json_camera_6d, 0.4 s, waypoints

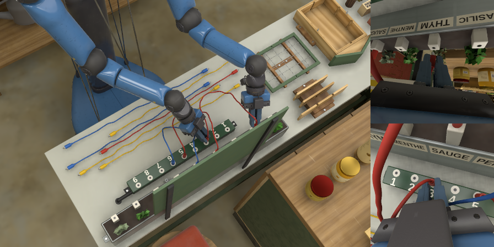R 74 53 1652, 51 60 62, -51 79 -34, 12. L 257 -4 1585, 6 88 48, 99 -13 11, 12. Base. Camera 1620, 6 -37 -93
{"right": {"position": [0.074, 0.053, 1.652], "rotation": [0.692, 0.142, -0.708, -0.512, 0.788, -0.342], "gripper": 0.012}, "left": {"position": [0.257, -0.004, 1.585], "rotation": [-0.154, -0.466, 0.871, 0.986, -0.125, 0.108], "gripper": 0.012}, "base": [0.000, 0.000, 0.000]}

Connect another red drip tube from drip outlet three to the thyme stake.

{"right": {"position": [0.074, 0.058, 1.661], "rotation": [0.692, 0.142, -0.708, -0.512, 0.788, -0.342], "gripper": 0.000}, "left": {"position": [0.257, 0.000, 1.596], "rotation": [-0.154, -0.465, 0.871, 0.986, -0.125, 0.108], "gripper": 0.000}, "base": [0.000, 0.000, 0.000]}
